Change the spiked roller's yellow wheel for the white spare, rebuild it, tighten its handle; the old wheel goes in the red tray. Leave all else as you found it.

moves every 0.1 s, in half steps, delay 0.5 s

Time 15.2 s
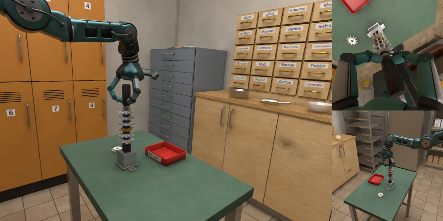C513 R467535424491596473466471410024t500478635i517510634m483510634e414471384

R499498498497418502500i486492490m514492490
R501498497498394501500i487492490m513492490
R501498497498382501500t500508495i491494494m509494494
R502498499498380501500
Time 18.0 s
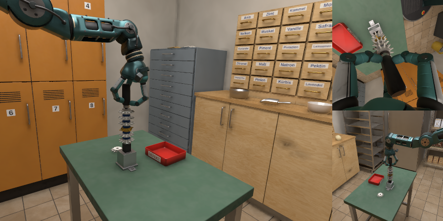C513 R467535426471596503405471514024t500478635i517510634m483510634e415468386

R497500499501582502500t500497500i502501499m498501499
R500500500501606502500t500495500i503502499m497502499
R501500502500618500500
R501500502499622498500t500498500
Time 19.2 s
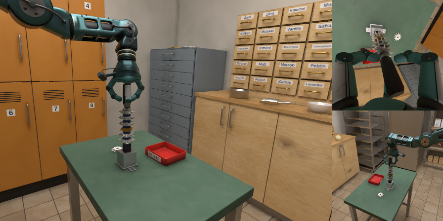C513 R467535426496596529484471594035t500472635i521512634m478513634e415468386

R502500496500620500500
R502500496502622499500
R501500497502622499500
R501500497502620499500
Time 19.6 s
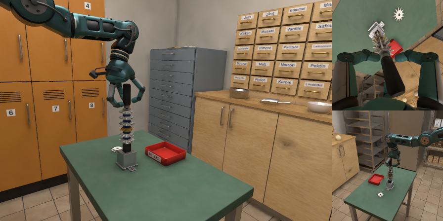C513 R468535426519596522561471574037t500473636i523513636m477513636e416466386

R501500497502620499500
R499500498500620500500
R499500498501622502500
R499500498502622499500
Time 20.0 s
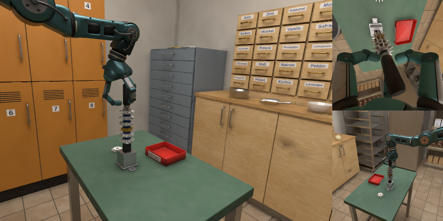C513 R469535425530595500595470502037t500473636i523513636m477513637e416466386

R498502497502620499500
R497500499502616499500t500503500i498499500m503499500
R498498501502596499500t500503499i497498499m503498498
R498500501500570500500t500508496i489494494m511494493
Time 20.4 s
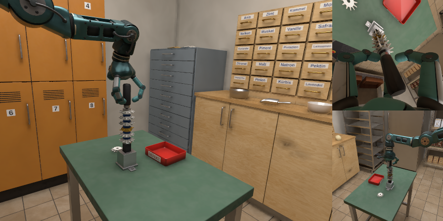C513 R468534424520595477564470429037t500473636i523514636m477513637e416467385

R498502501500538500500t500514492i482489487m518489487
R500500500500516500500t500519487i476486480m523486480
Rt500518489i479488483m519489485
Rt500514492i483490488m515491489
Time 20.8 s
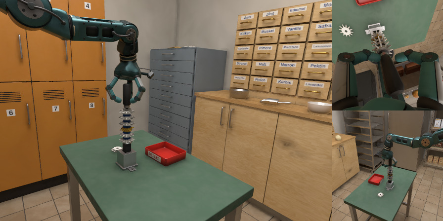C513 R467534424497596471489471405035t500474636i523513636m478513637e415469384

Rt500515491i483490487m516491488
Rt500516489i481489484m518490485
R498500497497500499500t500517488i480488483m519489484
R499500498497496499500t500515490i483490486m516490487
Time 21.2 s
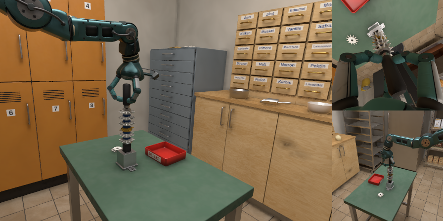C513 R467535425489596473466471410024t500478634i517510634m484509633e415470384

R499500498497476499500t500511493i487492490m512493491
R501500497498448501500t500512492i486491489m513492490
R501500497498418501500t500511493i487492490m512493491
R501500497497394499500i486491490
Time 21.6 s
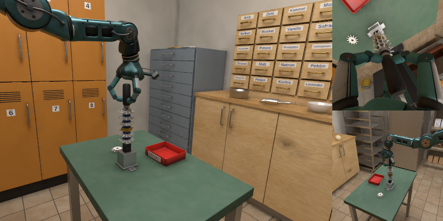C513 R467535425490596473467471410024t500478635i518510634m484509633e415470384

R501500497497382499500t500513492i484490488m514491489
R502500499498378501500t500514491i484490487m515491488
R502500499498380501500i484490487
R503500501497380499500i484490487
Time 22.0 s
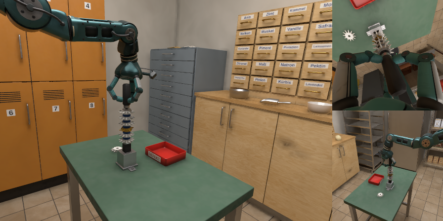C513 R467535424497596472490471405024t500478635i518510634m484509633e415470384

R503500501497380499500
R501500502497380499500
R501500502500380500500t500510494i488492491m511493492
R501500502500380500500t500509495i490493493m509494494
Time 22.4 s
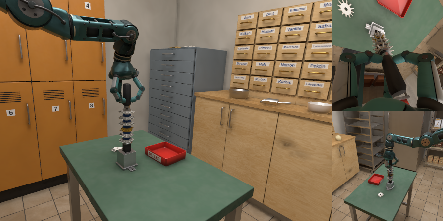C513 R468535424519596479564471428024t500478635i518510634m484509633e415469384

R501500502499380498500i490493493m509494494
R499500503499378498500t500510494i488492491m511493492
R498500504500378500500t500512492i486491489m513492490
R498500504500378500500t500514491i484489487m515491488
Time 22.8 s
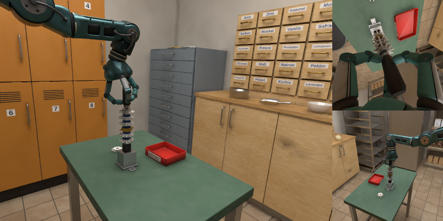C513 R468535425529596500596471501024t500478635i517510634m484509633e416466385

R498500504500380500500i484489487m515491488
R498500504500380500500i484489487m515491488
R497500502500380500500i484489487m515491488
R497500502500378500500i484489488m515491488
